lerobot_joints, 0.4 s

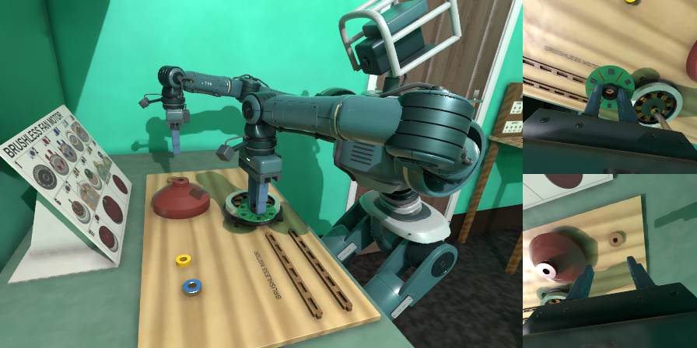R joints 102 38 -91 67 -84 100 -149, 569 -273 140, 0 1 -100, -2 -100 -1, 60. L joints 115 34 -105 106 -71 85 -103, 423 115 119, 0 1 -100, 14 -99 -1, 27. Torso joints 267. Base. Camera 611 671 431, -31 -87 -38, -95 31 5
{"right_j1.pos": 101.8, "right_j2.pos": 37.7, "right_j3.pos": -90.6, "right_j4.pos": 66.8, "right_j5.pos": -83.6, "right_j6.pos": 99.6, "right_j7.pos": -149.1, "right_grip.pos": 55, "left_j1.pos": 114.8, "left_j2.pos": 33.7, "left_j3.pos": -104.6, "left_j4.pos": 106.0, "left_j5.pos": -70.6, "left_j6.pos": 84.7, "left_j7.pos": -103.1, "left_grip.pos": 24, "t1.pos": 267.2, "forward.pos": 0.0, "left.pos": 0.0, "turn_left.pos": 0.0}

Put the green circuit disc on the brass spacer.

{"right_j1.pos": 101.8, "right_j2.pos": 37.7, "right_j3.pos": -90.6, "right_j4.pos": 66.8, "right_j5.pos": -83.6, "right_j6.pos": 99.6, "right_j7.pos": -149.1, "right_grip.pos": 55, "left_j1.pos": 117.6, "left_j2.pos": 19.7, "left_j3.pos": -100.4, "left_j4.pos": 100.4, "left_j5.pos": -64.6, "left_j6.pos": 85.3, "left_j7.pos": -88.9, "left_grip.pos": 0, "t1.pos": 267.3, "forward.pos": -0.2, "left.pos": 0.0, "turn_left.pos": 0.0}
